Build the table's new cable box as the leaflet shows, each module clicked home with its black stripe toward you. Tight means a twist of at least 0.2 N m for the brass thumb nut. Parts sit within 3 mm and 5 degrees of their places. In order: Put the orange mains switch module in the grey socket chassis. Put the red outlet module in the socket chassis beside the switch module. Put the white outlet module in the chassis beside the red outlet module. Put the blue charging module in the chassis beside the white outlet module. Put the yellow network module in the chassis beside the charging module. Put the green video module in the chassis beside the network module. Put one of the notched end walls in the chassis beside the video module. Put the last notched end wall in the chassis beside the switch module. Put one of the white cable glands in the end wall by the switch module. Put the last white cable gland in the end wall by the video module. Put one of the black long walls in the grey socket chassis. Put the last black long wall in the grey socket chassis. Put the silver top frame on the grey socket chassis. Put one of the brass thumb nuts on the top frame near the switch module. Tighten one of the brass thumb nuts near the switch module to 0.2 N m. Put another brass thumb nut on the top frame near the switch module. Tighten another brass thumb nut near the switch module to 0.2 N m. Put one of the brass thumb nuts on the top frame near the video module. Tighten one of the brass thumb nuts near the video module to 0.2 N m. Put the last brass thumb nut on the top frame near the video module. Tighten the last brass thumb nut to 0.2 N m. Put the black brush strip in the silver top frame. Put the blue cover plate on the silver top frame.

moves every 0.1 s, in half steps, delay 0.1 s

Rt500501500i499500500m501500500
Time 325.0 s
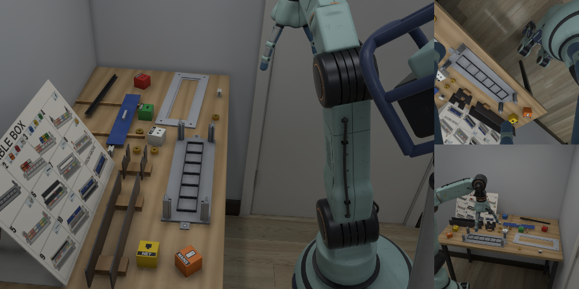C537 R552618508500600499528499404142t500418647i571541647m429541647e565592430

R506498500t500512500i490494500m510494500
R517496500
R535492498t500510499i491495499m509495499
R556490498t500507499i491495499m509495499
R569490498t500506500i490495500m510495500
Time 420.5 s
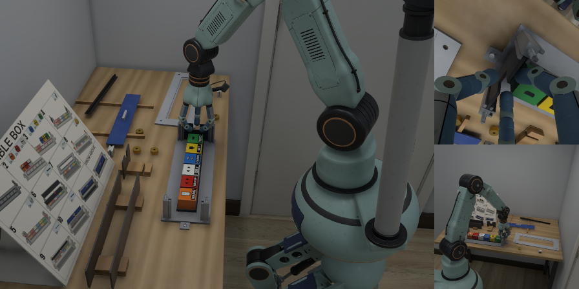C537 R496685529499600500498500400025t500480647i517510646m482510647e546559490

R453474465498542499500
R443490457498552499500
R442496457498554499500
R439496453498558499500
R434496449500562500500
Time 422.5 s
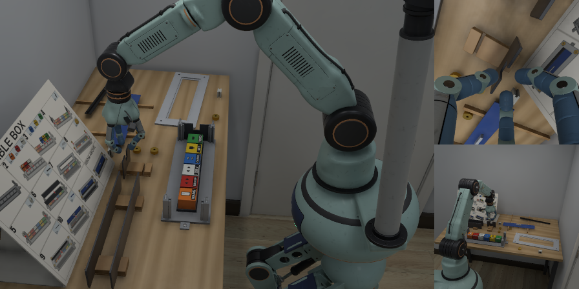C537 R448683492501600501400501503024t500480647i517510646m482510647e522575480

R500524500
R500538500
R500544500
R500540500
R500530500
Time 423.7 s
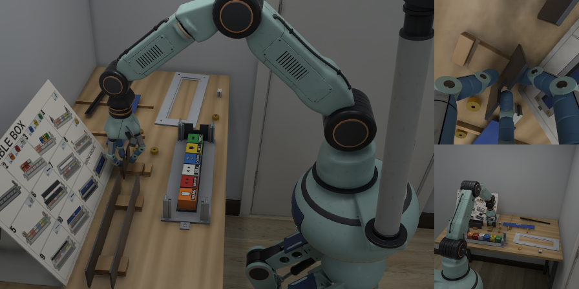C537 R448694492501600501400501503022t500481647i517510647m483509647e517580480

Rt500505500i496497500m505498500
Rt500505500i496497500m505498500
Rt500505500i496497500m505497500
Rt500502500i495497500m505497500
Rt500500499i500500499m505497499
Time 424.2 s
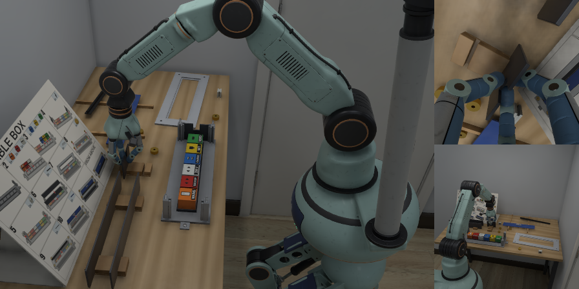C537 R448694492501600501400501503008t500489647i511506647m490507647e517580480

Ri501500499m506496499
Rt500509496i491495495m508495495
Rt500522488i476486484m521487484
Rt500531479i466480470m530480469
Rt500533476i465479465m533478464
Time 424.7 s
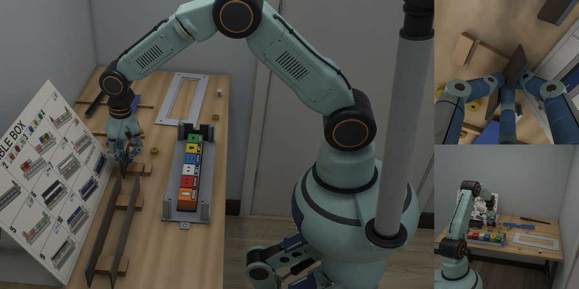C537 R448694492501600501400501503000t500490646i506505645m495505646e517580480

Rt500531476m534479463
Rt500531477
hold
R500494500
R500482500
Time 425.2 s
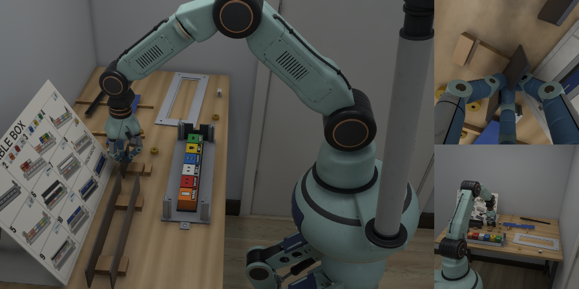C537 R448694492501600501400501503000t500491646i505505645m495505646e517580480

R501462498500502500500
R503442497498504499500
R516436485500516500500
R536448467500536500500
R551464451500548500500
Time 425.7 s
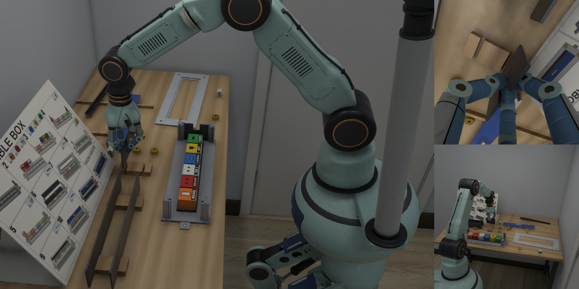C537 R449683490501600500400501509000t500491646i505505645m495505646e523574479

R555474446501554498500
R558480443499558497500
R561482440498562499500
R565482437500564500500
R565482435500564500500
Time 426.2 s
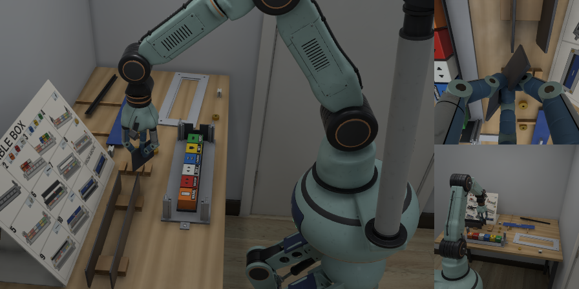C537 R466675474501600501421500562000t500491646i505505645m495505646e539561472

R565484437498564499500
R562484438498564499500
R561484440498562499500
R555486444501558498500
R551492451501552498500
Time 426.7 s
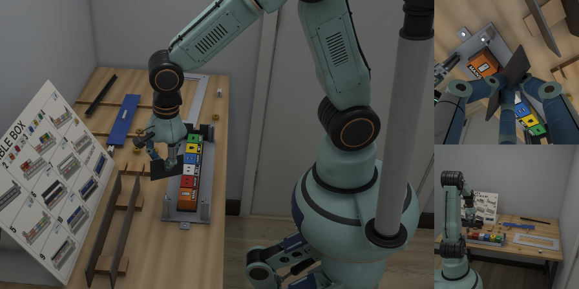C537 R482671458500600501464499593000t500491646i505505645m495505646e550555469

R547500454498548499500
R538508463498538499500
R522514476498524499500
R510514491498512499500
R503508497
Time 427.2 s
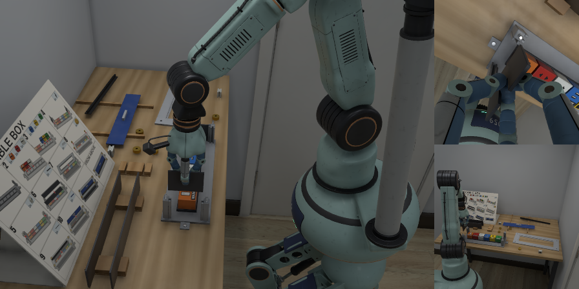C537 R493672447501600501501499600000t500491646i505505645m495505646e556553468

hold
R500500500
hold
hold
R496510499500500489500
R494520498499498480500
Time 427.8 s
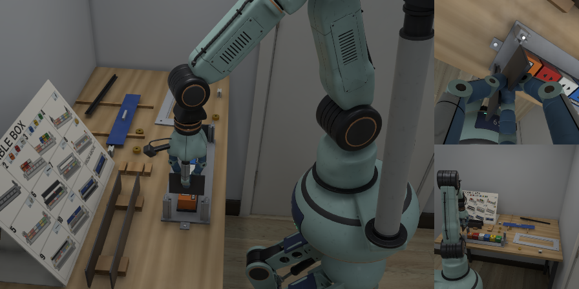C537 R493673447502600500503500600000t500491646i505505645m495505646e553554467

R492524499499498485500
R497520501
R498512499
R496508500501500503500
R500512500500500511500
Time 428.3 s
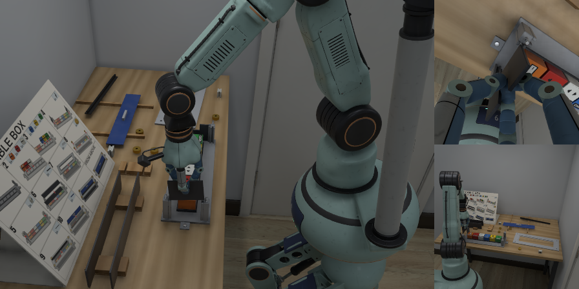C537 R492678447511599500502500600000t500491646i505505645m495505646e547557466

R507516498500500517500
R507510498499500513500
hold
R500500500
hold
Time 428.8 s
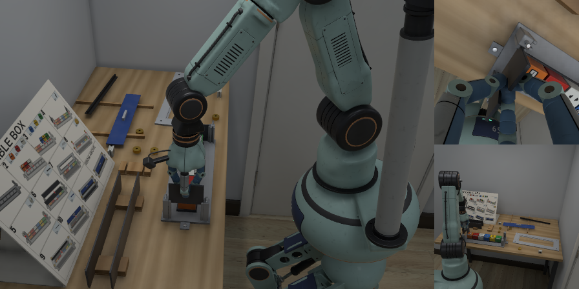C537 R493681447502600500503500600000t500491646i505505645m495505646e550556466

R500502500
R500516500
R500532500
R502548501
R502554501m533479464
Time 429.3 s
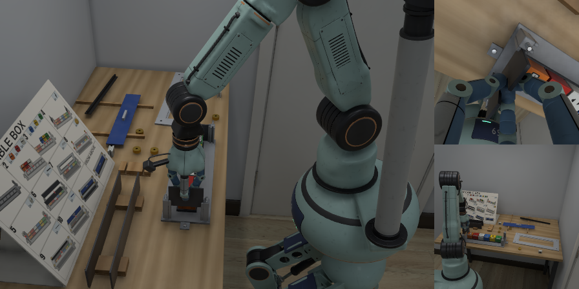C537 R493686447502600500502500600000t500491646i505505645m495505646e545558465

R502544501
R500528500
hold
R500502500
hold
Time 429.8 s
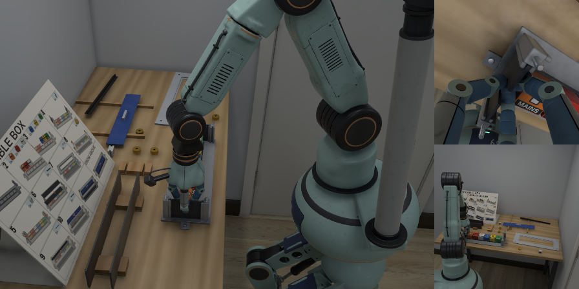C537 R493694447502600500502500600000t500491646i505505645m495505646e541560463

hold
R500502500502500501500t500517491i481488486m520488485
Rt500501500i499500500m501500500
Rt500498500i502501500m498501500
Rt500496500i503502500m497502500
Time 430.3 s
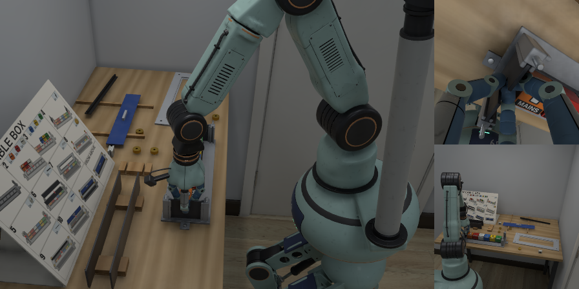C537 R493694447502600501503499600003t500489647i507506646m494506647e541560463

Rt500492499i506503500m492503499
Rt500491500i507502501m492503500
Rt500495500i507502501
Rm496501501
Rt500501500
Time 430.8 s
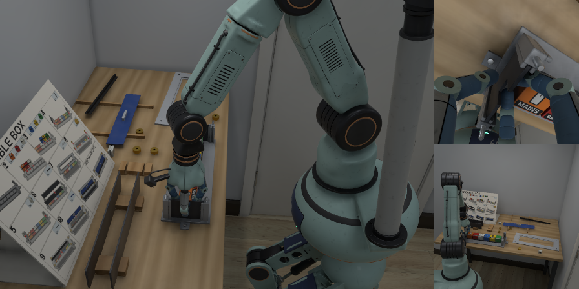C537 R493694447502600501502499600019t500480646i514509646m486509646e541561463

Rm498501500
R500492500m498501500
R500478500
R500454500
R500428500m500500501
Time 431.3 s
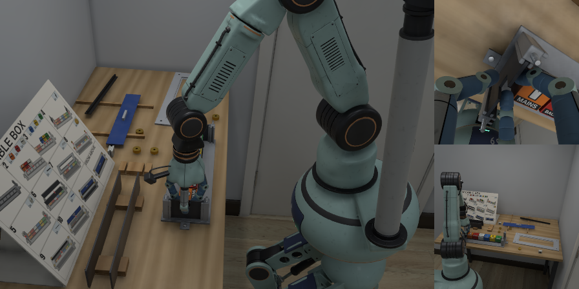C537 R493689447502600501502499600021t500481646i515509646m483510646e544558464

R491424514500508500500m501500500
R469440535500524500500
R450466554500538500500
R442488563501544498500
R440502569501548498500
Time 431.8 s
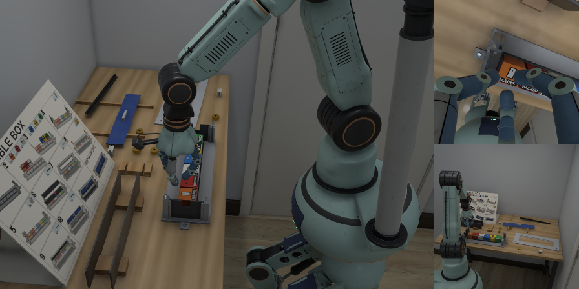C537 R484675457502600500527499596021t500481646i515509646m484510647e548556469

R433508575502552501500
R430510576501556503500
R427510579501558503500
R428510582502556501500
R426510583502556501500
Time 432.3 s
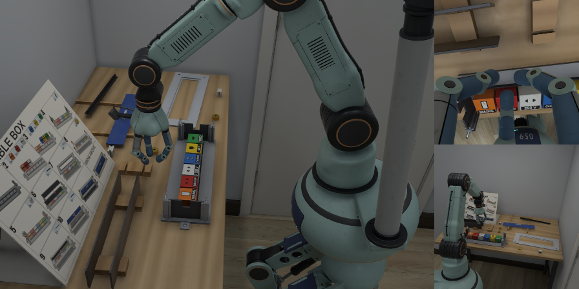C537 R465678478502600500571499570021t500481646i515509646m484510646e535564474

R426510583502558501500
R426510581502556501500
R430512578501556503500
R432516577501554503500
R437530570502548501500
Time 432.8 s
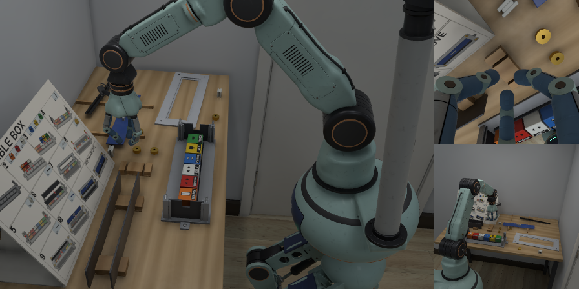C537 R446681500502600499597498524021t500481646i515509646m484510646e520577484

R446548557502540501500
R464552538501528503500
R482544519501514503500
R495528507
R500512500502500501500
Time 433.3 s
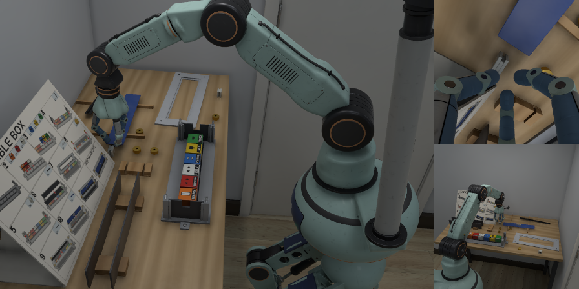C537 R437692509501600500600499502021t500481646i515509646m484510646e512589489

hold
hold
R500500500
Rt500483500i493495500m507495500
hold
Ri494496500m506496500
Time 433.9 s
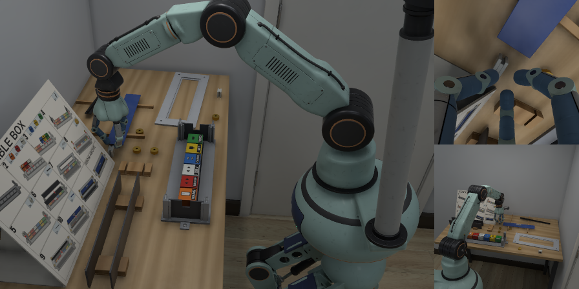C537 R437693509501600500600499502022t500477647i514509647m485509647e512589489

hold
hold
hold
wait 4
R500510500
R500520500
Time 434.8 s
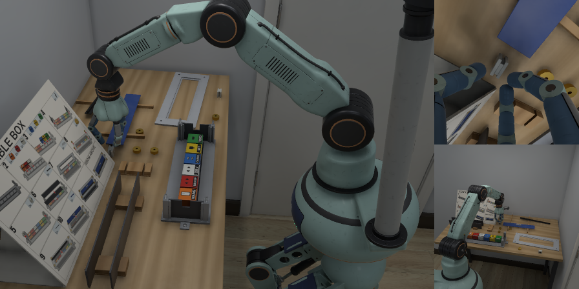C537 R437693509501600500600499502021t500464646i509505647m491505647e511590489

R500532500
R500538500
R497530501500502500500
R496518500
hold
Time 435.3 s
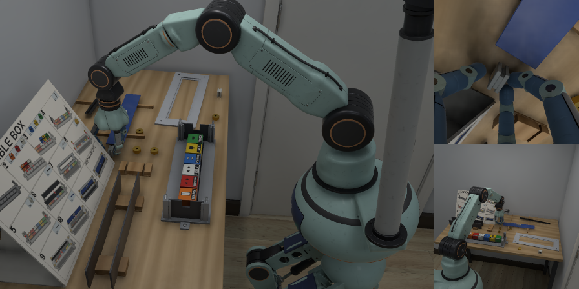C537 R437701510501600500600499501021t500464646i509505647m491505647e509594489

R498502499
hold
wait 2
Rt500504502i498499500m502499500
Rt500503502
Rt500503502
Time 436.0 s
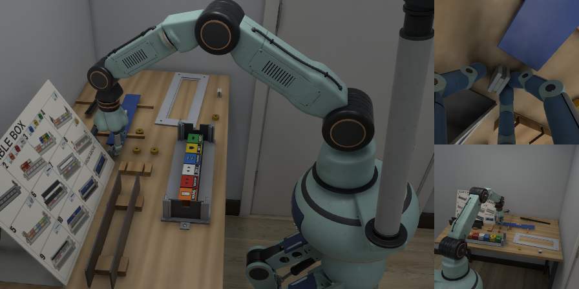C537 R437701509501600500600499501020t500465647i508505647m491505647e509594489

Rt500505501
Rt500506500
Rt500507500
Rt500508499
Rt500508499
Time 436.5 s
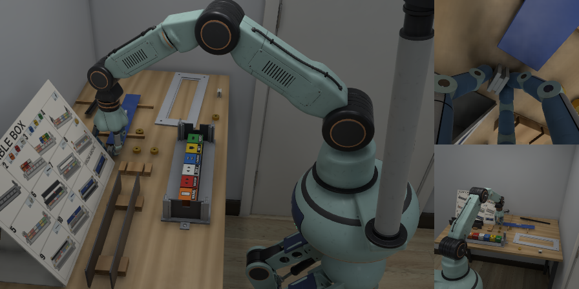C537 R437701509501600500600499501013t500473649i507504647m492504647e509594489

Rt500509498
Rt500510497m501499499
Rt500512496i499498499m502497499
Rt500512495i499495498m502495498
R500498500t500513494i499493497m503492497
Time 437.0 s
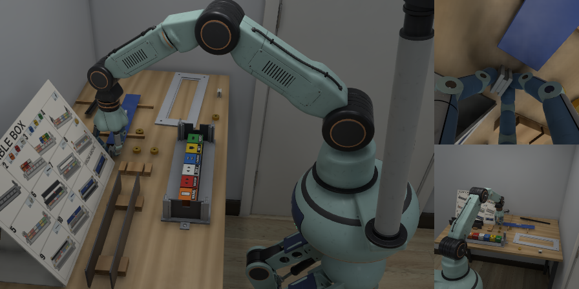C537 R437701509501600500600499501011t500480648i507507647m493507647e509594489

R500486500i498492497
R500468500
R503440499500496500500
R507420494500488500500
R515428482500464500500
